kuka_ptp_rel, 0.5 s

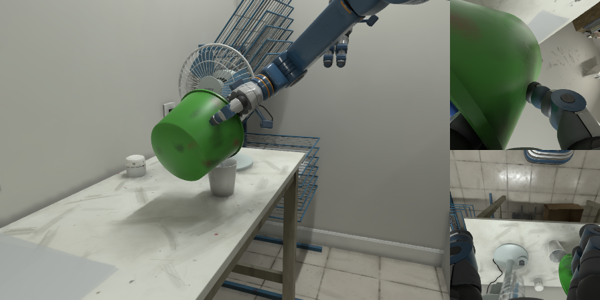R joints -10 23 -9 100 -20 59 -78, 470 -207 347, 0 0 -100, 0 100 0, 115, tips 0 -72 116, 15 70 117, -15 70 117. L joints -28 80 -16 57 -78 65 11, 689 84 229, 55 70 -45, -63 71 31, 0, tips 0 10 114, 16 -8 119, -15 -10 119. Torso joints 262. Camera 363 773 367, 39 -88 -27, -92 -40 -3

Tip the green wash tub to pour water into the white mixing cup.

R: PTP_REL {A1 0.00, A2 0.04, A3 0.00, A4 -0.05, A5 0.01, A6 0.02, A7 0.00}
L: PTP_REL {A1 -0.40, A2 1.08, A3 -0.36, A4 -1.41, A5 -0.07, A6 1.27, A7 -0.86}
